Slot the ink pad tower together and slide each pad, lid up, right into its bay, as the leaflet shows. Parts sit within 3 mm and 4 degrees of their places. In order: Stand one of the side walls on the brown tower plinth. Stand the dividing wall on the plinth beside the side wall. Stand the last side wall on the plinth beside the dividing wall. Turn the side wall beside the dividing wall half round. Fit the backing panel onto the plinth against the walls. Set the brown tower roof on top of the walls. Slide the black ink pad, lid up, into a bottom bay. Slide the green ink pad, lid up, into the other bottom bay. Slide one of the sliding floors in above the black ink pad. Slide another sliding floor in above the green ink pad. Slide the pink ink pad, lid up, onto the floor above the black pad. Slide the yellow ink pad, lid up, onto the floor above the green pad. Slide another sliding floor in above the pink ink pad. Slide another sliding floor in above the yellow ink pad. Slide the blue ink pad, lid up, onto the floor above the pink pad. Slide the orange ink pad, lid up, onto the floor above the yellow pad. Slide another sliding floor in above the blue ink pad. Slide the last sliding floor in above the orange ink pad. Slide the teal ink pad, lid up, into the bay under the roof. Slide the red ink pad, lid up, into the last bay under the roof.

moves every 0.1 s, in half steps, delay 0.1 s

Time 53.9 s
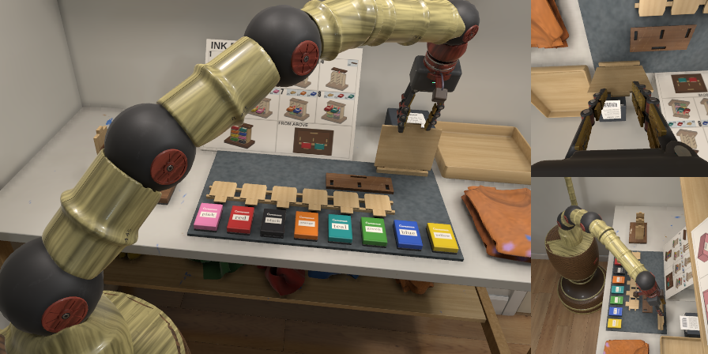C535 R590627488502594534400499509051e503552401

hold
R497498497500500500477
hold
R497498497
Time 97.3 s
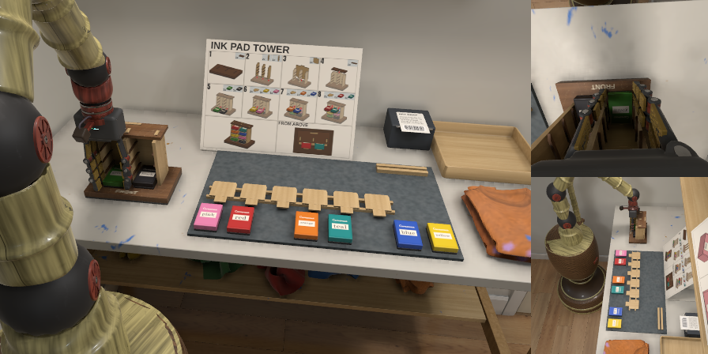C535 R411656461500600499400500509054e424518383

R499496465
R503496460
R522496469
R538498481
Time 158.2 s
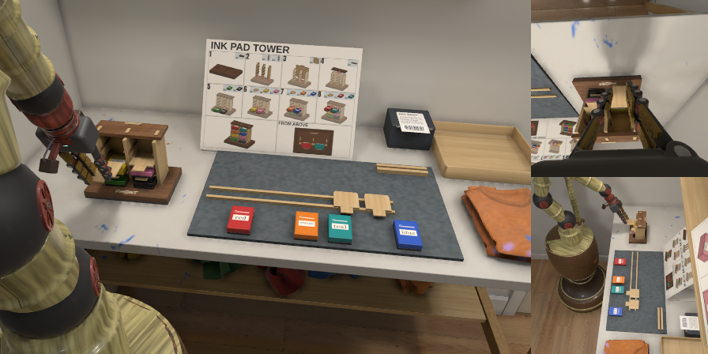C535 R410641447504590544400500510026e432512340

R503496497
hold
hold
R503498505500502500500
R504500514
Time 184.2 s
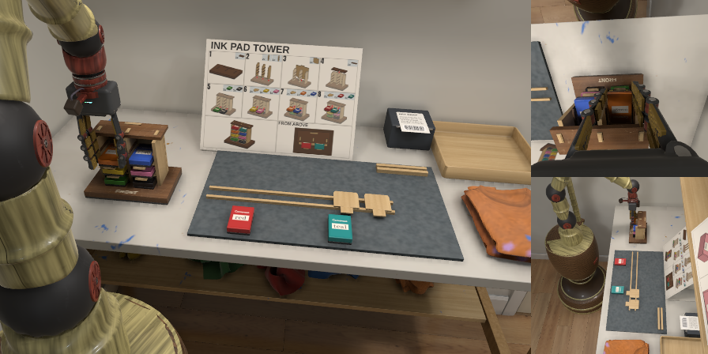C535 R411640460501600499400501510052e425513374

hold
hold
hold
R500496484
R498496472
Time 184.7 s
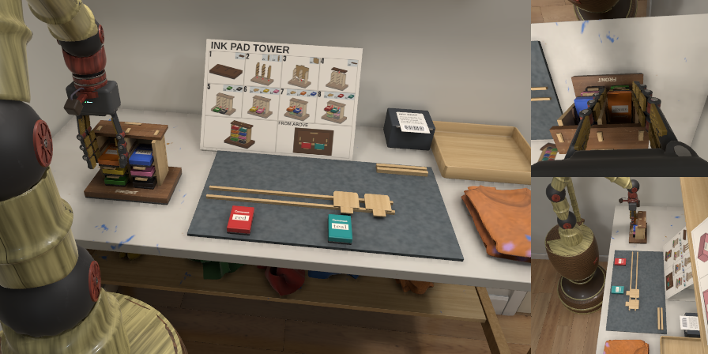C535 R411640460501600499400501510054e425513374

R499498459
R503500454
R522504463
R538508478
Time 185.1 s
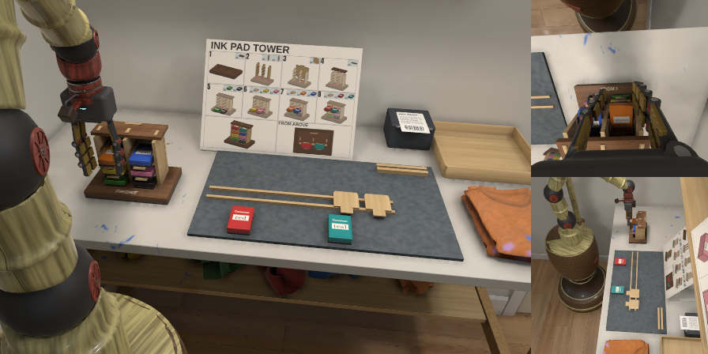C535 R411641453501600500400501510054e426511368

R539510492
R528506501
R513500506500500500500
R506498511
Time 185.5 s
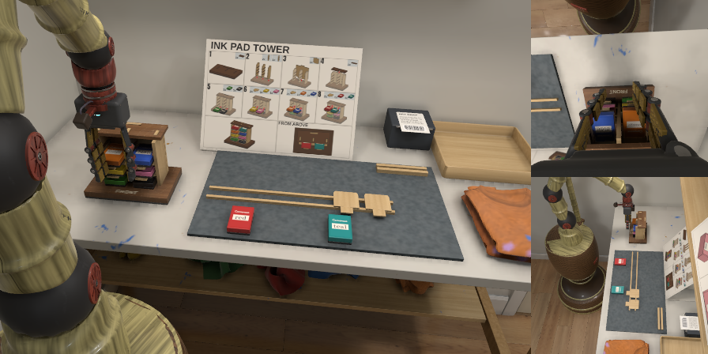C535 R418643452500600499400500510054e427511367

R502496513
R502496513
R502496507
hold
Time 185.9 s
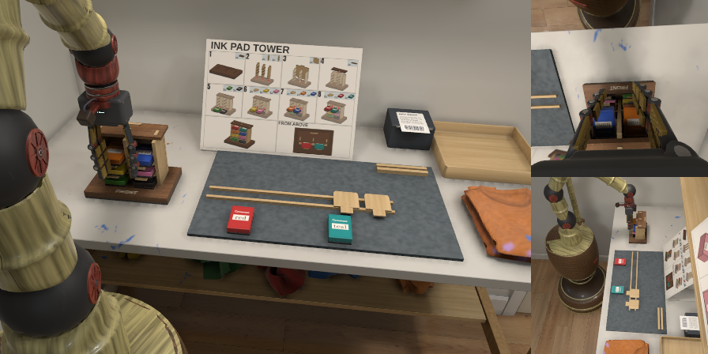C535 R419643455500600499400500510054e427512370

hold
hold
R500496500
hold
hold
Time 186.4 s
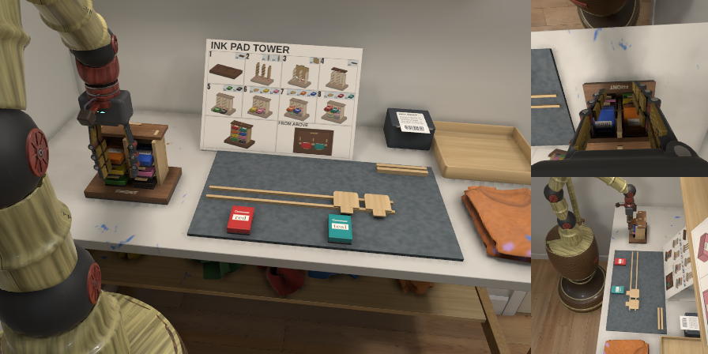C535 R419643455500600499400500510054e427512370

R501498498
hold
hold
R501492487
R501488474502500501484
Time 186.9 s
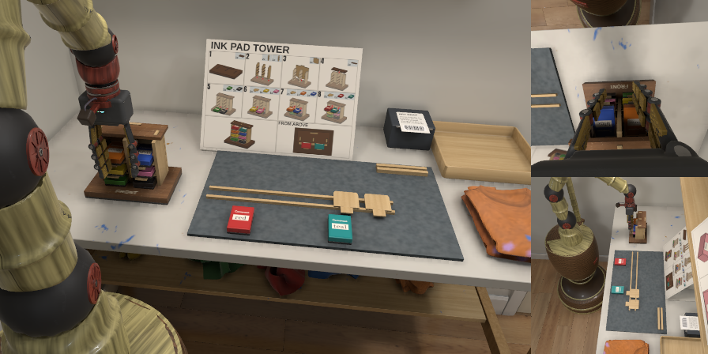C535 R419643455500600499400500510054e427512370

R513486467
R532488467503500500500
R560494478506500500500
R586500487510500498500
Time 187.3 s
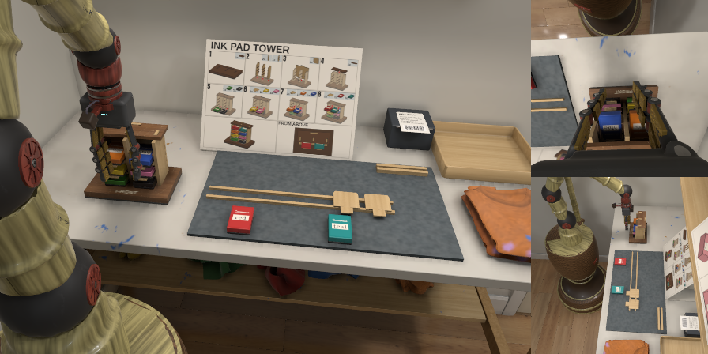C535 R423641449500600501400499510053e428511364

R603504492510500498500
R610504493511500496500
R612504494511500496500
R610504493511502496500
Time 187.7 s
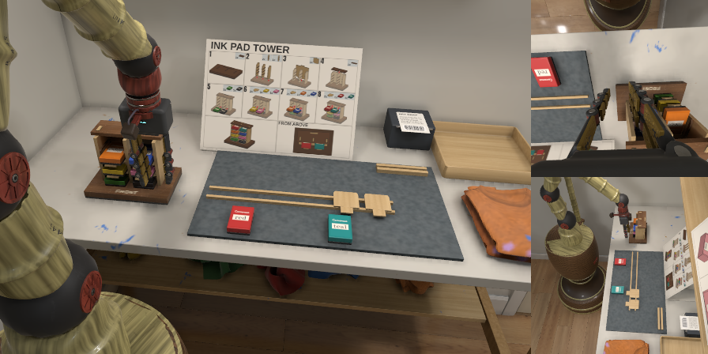C535 R447642448499599510400498509038e431511358

R610506493511502496500
R612506494510500495500
R612504494510500495500
R612504494512500495500
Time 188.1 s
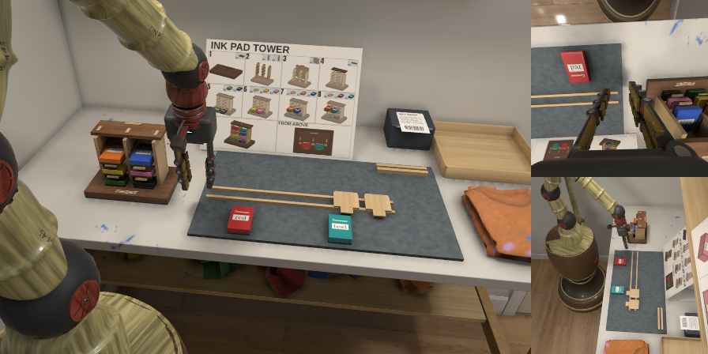C535 R466644448500599516400498510038e434511359

R613506493512500495500
R613504493511500496500
R612504494511500496500
R612506494511502496500
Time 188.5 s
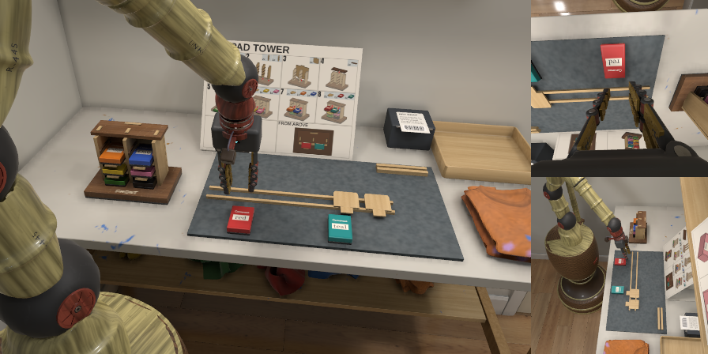C535 R492645447501597526400498509038e442513364

R612506494510502495500
R612506494510500495500
R612504494511500496500
R609504495511500496500
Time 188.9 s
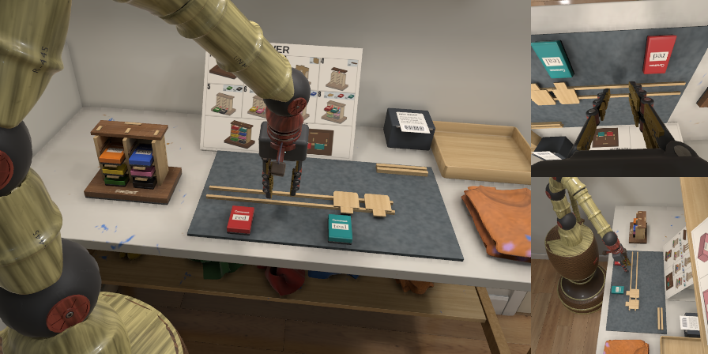C535 R512647446502595532400499510038e449515367

R609504495511502496500
R609506495511502496500
R603506495511500496500
R589506496510500498500
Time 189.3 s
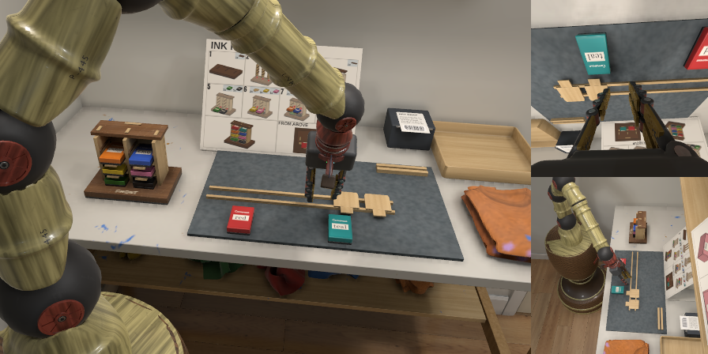C535 R537649445503591540400499510038e465521371

R564508497508502497500
R538510499
R516508500
R503506500501500498500
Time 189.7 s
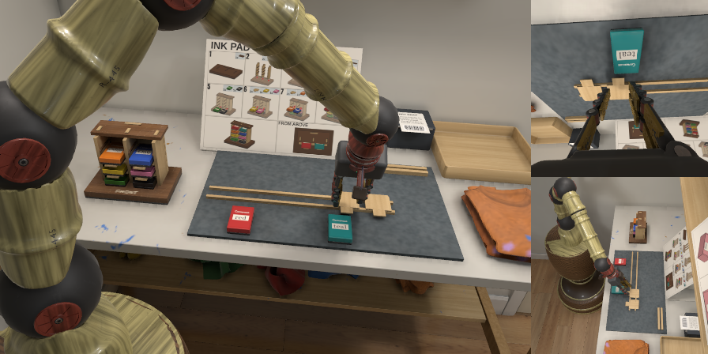C535 R547651445504590544401499510038e472525372

R498502499
hold
hold
hold
hold
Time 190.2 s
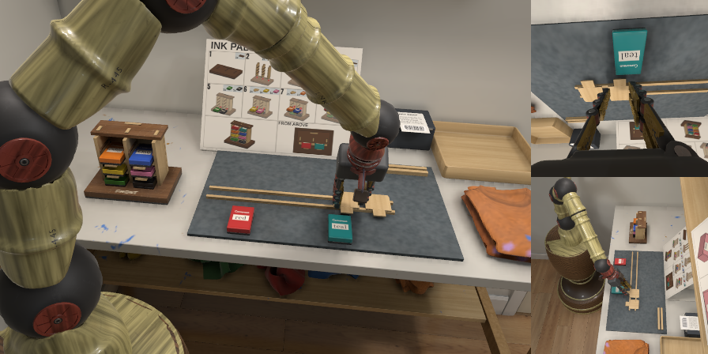C535 R548652445504590544401499510038e473525372

hold
R496498502
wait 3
R497506500500498500500
R497516500
